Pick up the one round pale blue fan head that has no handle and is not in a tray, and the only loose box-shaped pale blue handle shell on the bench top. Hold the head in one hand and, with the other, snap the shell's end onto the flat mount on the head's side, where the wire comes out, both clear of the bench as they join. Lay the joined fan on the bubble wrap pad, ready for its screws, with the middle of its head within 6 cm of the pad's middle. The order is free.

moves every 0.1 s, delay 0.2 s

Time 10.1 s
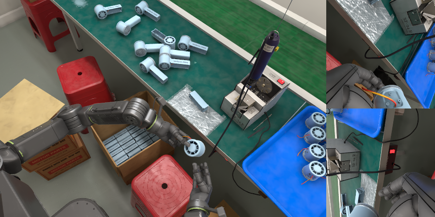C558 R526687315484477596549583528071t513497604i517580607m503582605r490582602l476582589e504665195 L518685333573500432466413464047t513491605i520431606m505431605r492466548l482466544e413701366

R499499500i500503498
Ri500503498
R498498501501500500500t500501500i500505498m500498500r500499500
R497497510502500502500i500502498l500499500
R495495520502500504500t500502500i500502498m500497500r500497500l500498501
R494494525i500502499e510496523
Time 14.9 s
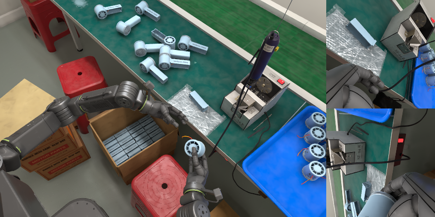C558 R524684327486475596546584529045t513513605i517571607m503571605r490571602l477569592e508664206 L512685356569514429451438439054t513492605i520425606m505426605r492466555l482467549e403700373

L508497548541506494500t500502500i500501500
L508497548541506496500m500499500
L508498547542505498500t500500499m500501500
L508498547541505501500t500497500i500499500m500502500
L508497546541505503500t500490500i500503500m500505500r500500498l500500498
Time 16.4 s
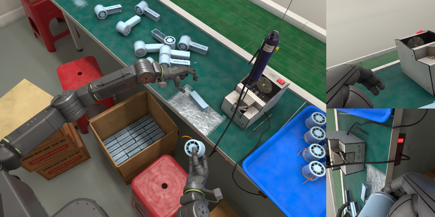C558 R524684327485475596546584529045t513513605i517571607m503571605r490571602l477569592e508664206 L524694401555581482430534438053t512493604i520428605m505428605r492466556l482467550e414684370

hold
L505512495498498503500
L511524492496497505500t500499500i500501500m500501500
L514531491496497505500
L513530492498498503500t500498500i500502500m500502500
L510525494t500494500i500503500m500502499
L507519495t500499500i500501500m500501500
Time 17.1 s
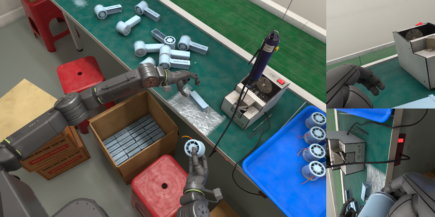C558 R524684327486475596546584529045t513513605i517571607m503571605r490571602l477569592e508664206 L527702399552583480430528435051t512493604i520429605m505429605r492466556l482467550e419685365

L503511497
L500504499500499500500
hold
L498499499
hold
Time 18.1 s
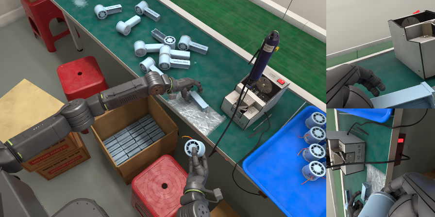C558 R524684327486475596546584529045t513513605i517571607m503571605r490571602l477569592e508664206 L530709397552584481430528434046t512490604i520431605m505431605r492466556l482467550e422687362

Lt500496500i500505500m500505500
Lt500496500m500505500
Rt501546478m502475493r500493499 Lt500497500i500504500m500505500
Lt500496500i500504500m500505500
Lm500505500
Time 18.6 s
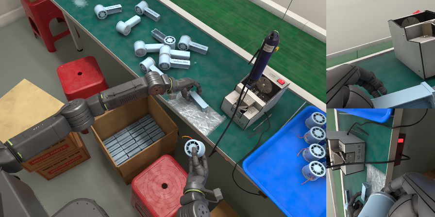C558 R524684327485475596546584529045t513513605i517571607m503571605r490571602l477569592e508664206 L530709397552584481430528434032t513483604i520439605m505439605r492466556l482467550e422687362

Lt500496500i500504500m500505500
Lt500496500i500504500m500505500
Lt500496500m500505500
Rt506547479i499481498r500493499 Lt500496500i500504500m500505500
Lt500496500m500506499
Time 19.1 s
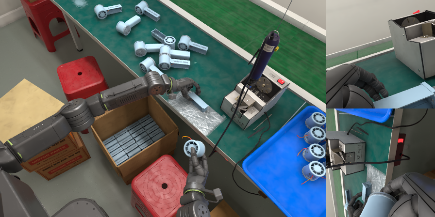C558 R524684327485475596546584529045t509513604i518570607m505571605r490572602l477569592e508664206 L530709397552584481430528434020t513478604i520445605m505447605r492466556l482467550e422687362

Lt500501500i500504500m500500499
Rt507547479 Li500504500m500498500
Li500504500
Li500504500
Lt499500500i500501500
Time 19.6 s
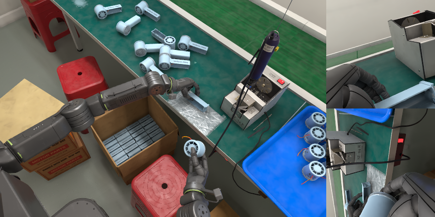C558 R524684327485475596546584529045t510513604i518571607m505571605r490572602l477569592e508664206 L530709397552584481430528434014t513477604i520450605m505449605r492466556l482467550e422687362

Rt507547478i499480497 Lt502478492i498509496m499511495r500500499l501500499
Lt506459477i496519490m499520488r500500497l501500498
Lt509453462i495525484m498525482
L498498499t507461469i495525484l501500498
L497494499t507463470i495527483m499524483r500500498l500500498
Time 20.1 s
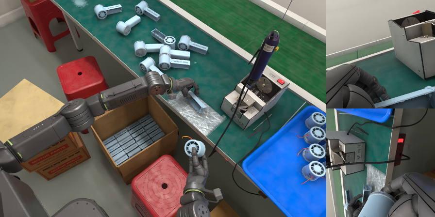C558 R524684327485475596546584529045t513513604i518571607m505571605r490571602l477569592e508664206 L530709397552584481430528434000t514465601i519454604m504453604r492466553l483467548e422687362

L497488498t507464471r500500498
L495479497m498525482r500500498l500500498
L495473496t506466473i494528482r500500498e496487506
L494469496
L494470496m498526480r500500498l500499498
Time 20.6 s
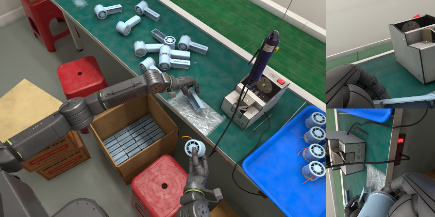C558 R524684327485475596546584529045t513513604i518571607m505571605r490571602l477569592e508664206 L530703397552583481431528434000t513463600i520454604m505453604r492466551l482467546e421684364

L495478497
L496488498
Lt507467475r500499499l500499499
hold
hold
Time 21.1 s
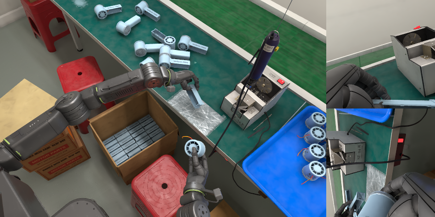C558 R524684327485475596546584529045t513513604i518571607m505571605r490571602l477569592e508664206 L528695396552584481430528434000t513462599i520454604m505453604r492466548l482466544e419681365

R502499488499501492500 L498494478497504500500
R506500477498503485500e493503480 L498490457495508500500i494527481m498527479r499499499
R509500468497504479500e490506473 L497486440493510500500
R509500467497504478500e489509473 L496485436493510499500
R509500467497504477500e488513473 L497485435493509499500t507467476i494528481r500499499
R510500467497504477500 L497486436493509498500
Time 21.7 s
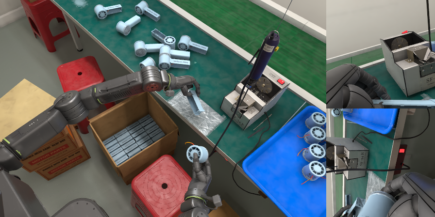C558 R526684319485480597560576525045t513513604i518571607m505571605r490571602l477569592e505666197 L528692381550582472425524438000t513462599i520454604m505453604r491465547l482465543e416683368

R510500467497505477500 L497486435494508498500
R509500469497505478500 L497486435494507498500
R506500478497503485500 L498488440495506498500
L500492445t507468477m498527478e509500492
L503496452e511498490
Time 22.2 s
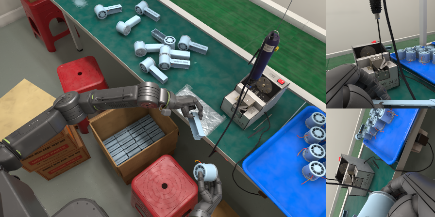C558 R531685305486490599584552517045t513513604i518571607m505571605r490571602l477569592e499673186 L527686353548578460419521445000t513462600i520454604m505453605r492464547l482465543e417684367

R499499500500500499500 L504498458499501499500
L503499472
hold
L499499496
Lt506468478i494528480m498527477
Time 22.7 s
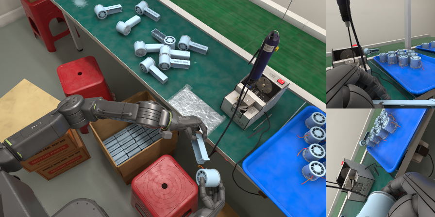C558 R532685304486491599586549516045t513513604i518571607m505571605r490571602l477569592e498673185 L528685336548576457418521447000t513463600i520454604m505453605r492464547l482465543e421684364

hold
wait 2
R498498500
hold
R498497499 Lm498528476
R498498499
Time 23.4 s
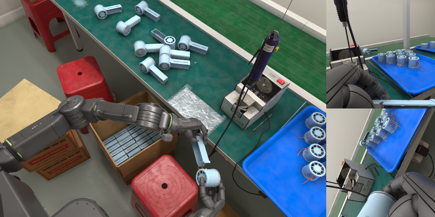C558 R531685304486491599586549516045t513513604i518571607m505571605r490571602l477569592e498673185 L529685335548576457418521447000t513463600i520454604m505453605r492464547l482465543e421684363

hold
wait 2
L499499499
Rt504547479m499475492r500493499 L500499497
L500499495501501500500t507469478i494529479m498528474
L500500494
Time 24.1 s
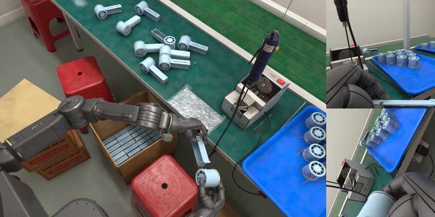C558 R531685303486491599586549516045t513513604i518571607m505571605r490571602l477569592e498673185 L529685334548576457418521447000t513463600i520454604m505453605r492464547l482465543e421684363

L500500493501501499500
L500499493
L500499494
L500499494
L500499494
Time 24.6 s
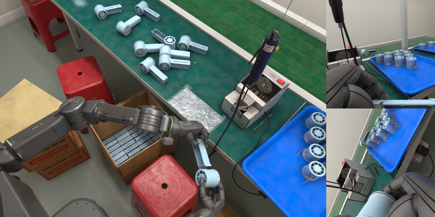C558 R531685303486491599586549516045t514513604i517571607m502570605r489570601l477569592e498673185 L529685332548577457418522448000t513463600i519454604m505453604r492464547l482465543e422684362

Rt502547478r501493499 L499499493
L499499493
L500500493
L500500493
L500500492
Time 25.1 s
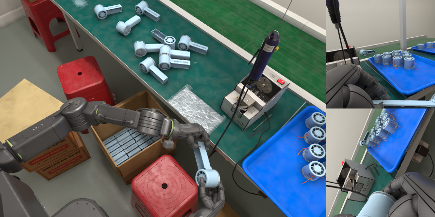C558 R531685303486491599586549516045t514513604i517571607m502570605r490570601l477569592e498674185 L530685329548577457418522448000t512463600i519454604m505453604r492464547l482465543e423684361

Rt501547479 L500499491
L500499490
L500499489
L500500488
L500500487
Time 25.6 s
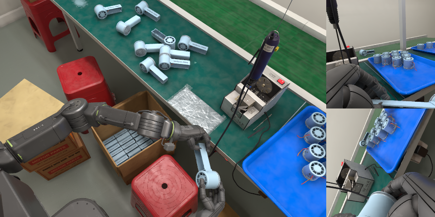C558 R532685302486491599586549516045t514512604i517571607m502570605r490570601l477569592e498674184 L530685328548577457418522447000t511462599i519454604m505452605r492464547l482465543e424684361

Rt505548478i500479497m501480496r500493500 L500500486t510466471i495525484m499525482
L500500486
L500501485
L500501488t510475480i494529482m499528479
hold
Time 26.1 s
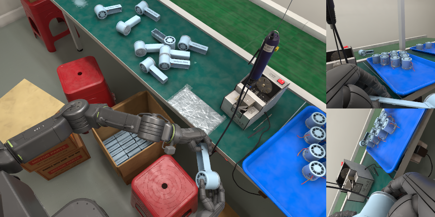C558 R532685302486491599586549516045t515513604i517571606m502570605r489569602l477569592e498674184 L531685325548576457418522447000t510453594i520450605m505450606r491464546l482465543e425684359

hold
hold
L498500497
L497500502
L496500507
L496501510
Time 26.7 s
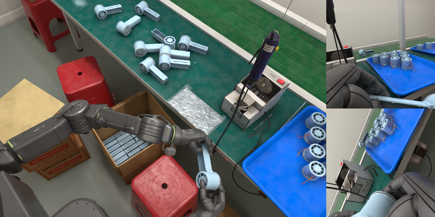C558 R532685302487491599586549516045t515513604i516571606m502570605r489569602l477569592e497674184 L531685325549576457418522447000t509453594i520450606m505450607r491464546l482465543e425684359

L497500508
hold
Lt509475479i494530483
Ri500477497m502478495r501492499
hold
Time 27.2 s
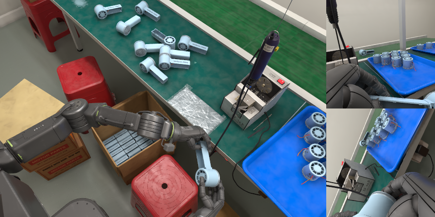C558 R531685304487492599586549516045t515513604i516572606m502570605r489570602l477569592e498673185 L530685327548576457418522447000t510454595i520450606m505450607r492464547l482465543e424685360

R499499500500500500500
hold
hold
hold
R499499500500500500500
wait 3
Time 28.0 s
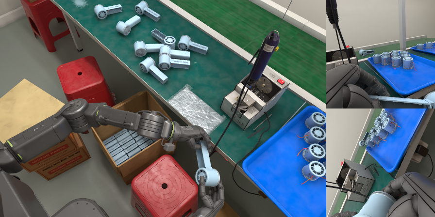C558 R531685304487492599586549515045t516513604i516572606m503570606r489569602l477569592e499673186 L530685328548576457418522447000t510453595i520449606m505450607r492464547l482465543e424685360

Rt502546479i501478497m501479494r501493499
Rt500524494i500490499m500490498r500497500
Rt500499500i499500500m500500501r499500500
Ri500501500m500501500r500501500l500501500
Rt500499500i500502501m501502500r500502500l500502500
Rt501500500i500502501m500502500r501503500l500503500
Rt501499499i500503500m500503500r500504500l500504500 L498499500
Rt500491499i501510498m500508499r500509500l500508499
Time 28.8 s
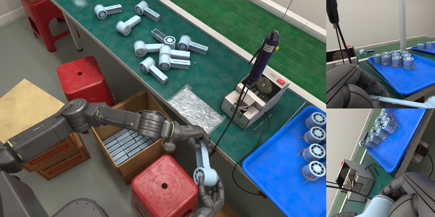C558 R531685304487492599586549515052t515509605i516574607m503572606r489572602l477571592e499673185 L530685328548577457418522447000t510453595i520450606m505450607r492464547l482465543e423685360

Rt498482499i501512498m501513500r500512500l500510497
Ri501511498m501510499l500508497
Rt498494500m501504500r500504500l500505498
Rt499502500m500499499
Rm500498500
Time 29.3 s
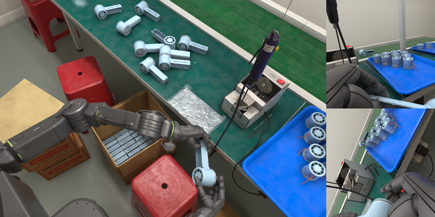C558 R531685304487492599586549515080t513493604i517588604m504584605r489584602l476583588e499673185 L530685328548577457418522448000t510453595i520451606m505450607r492464547l482465543e423685361

Rm500499500
Ri500498500
R499499496i500497501 L498498508
R500499491i500497501 L496498521
R500499488501499500500i500497500 L493499535501495497500t510475478i494527483m498528479
R500500487 L489502544503488493500
R500500487 L486506548504480489500
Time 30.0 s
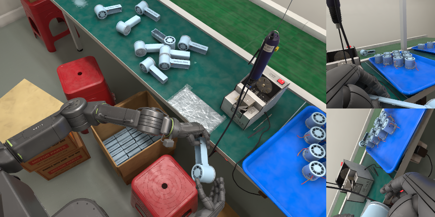C558 R532685302487492599586549515076t513495604i517585605m503583605r489584602l476584588e498674184 L530685332548576457418522448000t509453595i520451606m505450607r491464547l482465543e423685361

R501500487 L483509549505475487500
R501500487 L482510548505473485500
R501500487 L483510548506472484500e482527507
R500500487 L483511548506471484500
R500500488 L484511548506471484500
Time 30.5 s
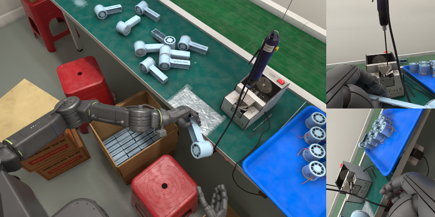C558 R532685296486491599585549516075t513495604i517583605m503583605r489584602l476584588e493679179 L524688356573567484447540425000t510453595i521451605m506450607r491464547l482465543e412695369

R501500488 L484511548506471484500
R501500487 L484511548506471484500e497524492
R501500487 L484512547506471484500e501520490
R501500487e491512493 L485513548506470484500e505517488
R501500487 L488520540506475486500e506516487
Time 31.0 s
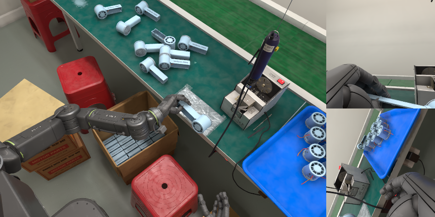C558 R533686291486491599585549516075t513495604i517583605m503583605r489584602l476584588e490683176 L519692376584550519487553416000t509453595i521451605m506450607r491464547l482465543e409704368

R501500487 L491530528504482490500e505517487
R501500487 L494533515502490494500e502515489
R500500488e491512494 L497529507501495497500
R500500490 L498519502
L499510500i494526484
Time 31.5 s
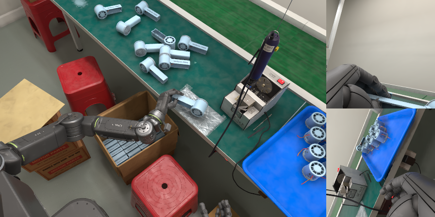C558 R534686285486491599585549516075t513495604i517583605m503583605r489584602l476584588e485688172 L515704391582535546520558421000t509453595i521451605m506450607r491464546l482465543e410712363

hold
hold
hold
hold
hold
hold
hold
hold
Lt511475477
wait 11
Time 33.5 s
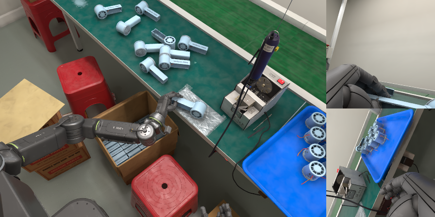C558 R534686284486491599585549516075t513495604i517583605m503583605r489584602l476584588e484690172 L515706391581534547521558421000t510453594i520451605m506450607r491464546l482465543e410713362

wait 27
Li494526485
hold
hold
hold
hold
L499499500
Lt512475477
hold
hold
hold
hold
L501499502499500499500
L502498504
L504500506497500497500
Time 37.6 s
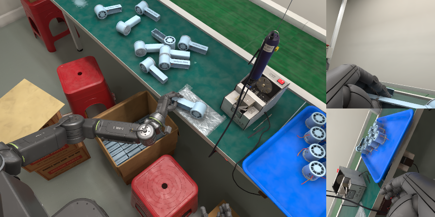C558 R534686284486491599585549516075t513495604i517583605m503583605r489584602l476584588e484690172 L515706391581534547521558421000t510453594i521451605m506450607r491464547l482465543e410713362

L504502507496500496500
L503504506495500495500
L502505505495500495500
L500504503495500496500t512475476i493525486m498529478
L499503501497500497500
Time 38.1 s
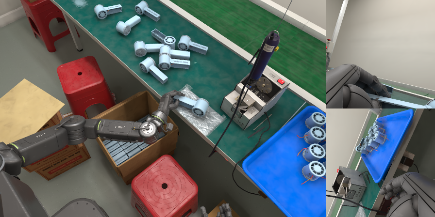C558 R534686284486491599585549516075t513495604i517583605m503583605r489584602l476584588e484690172 L517707393583533545523553418000t510453594i521451605m506450607r491464547l482465543e411713361

L498501500498500498500
hold
hold
L499499500
hold
hold
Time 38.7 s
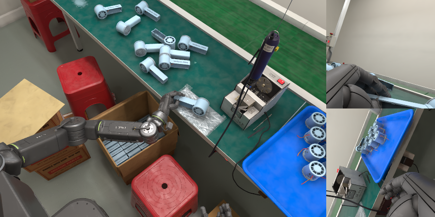C558 R534686284486491599585549516075t513495604i517583605m503583605r489584602l476584588e484690172 L517708394584532544525549416000t510453594i521451605m505450607r491464547l482465543e412714360

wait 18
Li493526485
hold
hold
hold
Lt512475477i494525486m498527481
L499499500500500501500t506487491i497513495m499515492
L499498500501500501500t500501500i501500500m500501500
L499498500501500501500i500499500m500499500
Lt500501500i499498499m499499499
Lt501502500m499499499
Lt501505502i500497500m500497499r500500501l500500501
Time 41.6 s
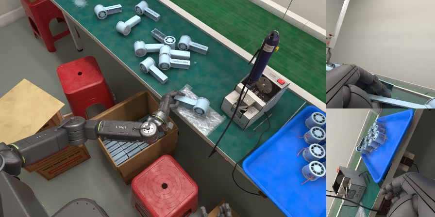C558 R534686284486491599585549516075t513495604i517583605m503583605r489584602l476584588e484690172 L517708394584533544524550417000t509454594i522449606m506447607r492464547l482465543e412714360

Lt502515507i499496500m500497499
Lt503519509i499497500m500498499r500502505l500501504
L498499500t502517507i499497500m500498499r500501503l500501503
L497498499r500501506
L496498498t501506501i500497500m500498499l501501503
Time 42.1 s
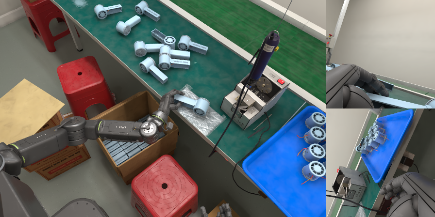C558 R534686284486491599585549516075t513495604i517583605m503583605r489584602l476584588e484690172 L517708394584533544524550417016t512473603i520445605m505444606r492465550l481466546e412714360

L496497498t501506501i500497500m500497500r500501505
L496497498t501507501i500497500r500500503
L496496498i500496500m500496500l500500501
L496497498t500504500l500500501
L496497498t500504500i500496500m500496500
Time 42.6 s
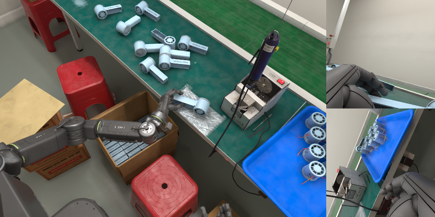C558 R534686284486491599585549516075t513495604i517583605m503583605r489584602l476584588e484690172 L516707393584533544524550417028t513481604i520441605m505440605r492466556l482467549e411714361

L497497497r500500499
L496497497t500504500i500495500m500496500
L496497498i500497500
L496498498t500505500i500495500m500495500
L496498498t500503500i500498500m500497500
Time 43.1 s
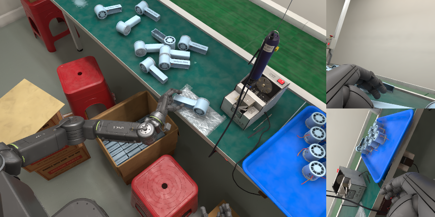C558 R534686284486491599585549516075t513495604i517583605m503583605r489584602l476584588e484690172 L515706392584533544524550417040t513487604i520434605m505434605r492466555l482467550e410715361

L496497498t500505500i500495500m500495500
L496495498t500503500i500497500m500497500
L496488498t500506500i500494500m500494500e500494504
L495479495t500503500i500497500m500498500e500494504
L489468489t500507500i500493500m500493500e499499502
